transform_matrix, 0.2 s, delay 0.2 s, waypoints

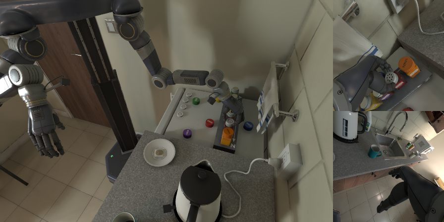R 425 -158 302, 0 0 -100, 100 0 0, 96, tips 15 -12 123, 21 106 124, 4 106 125, -13 107 122, -28 104 102. L 456 555 124, 0 0 -100, -77 -64 0, 33, tips 15 -20 124, 24 -67 126, 6 -69 125, -10 -42 58, -22 -41 53. Base. Camera 910 113 791, -68 18 -71, 32 94 -7
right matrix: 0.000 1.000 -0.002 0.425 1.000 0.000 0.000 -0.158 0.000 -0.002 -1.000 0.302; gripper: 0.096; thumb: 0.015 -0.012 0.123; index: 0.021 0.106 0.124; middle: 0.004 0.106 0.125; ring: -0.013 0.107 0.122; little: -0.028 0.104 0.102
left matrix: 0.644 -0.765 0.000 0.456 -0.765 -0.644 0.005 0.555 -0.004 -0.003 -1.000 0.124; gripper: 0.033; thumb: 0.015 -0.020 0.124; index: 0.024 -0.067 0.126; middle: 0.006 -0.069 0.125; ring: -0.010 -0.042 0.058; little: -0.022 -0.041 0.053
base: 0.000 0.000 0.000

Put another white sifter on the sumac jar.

right matrix: 0.000 1.000 -0.001 0.425 1.000 0.000 0.000 -0.159 0.000 -0.001 -1.000 0.302
left matrix: 0.638 -0.770 0.000 0.455 -0.770 -0.638 -0.001 0.555 0.001 0.000 -1.000 0.122; gripper: 0.044; thumb: 0.015 -0.013 0.124; index: 0.024 -0.072 0.126; middle: 0.006 -0.074 0.125
base: 0.000 0.000 -0.001
